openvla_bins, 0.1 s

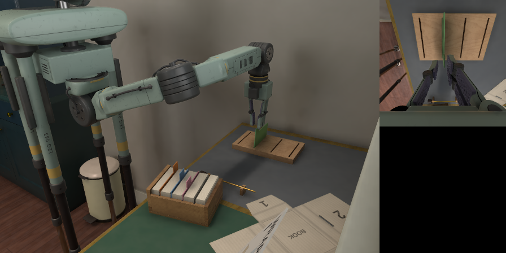R 243 -19 1094, 5 91 41, 82 20 -54, 20. Base. Camera 568, -5 -91 -41

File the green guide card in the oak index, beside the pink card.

128 134 131 128 128 128 42 128 128 128
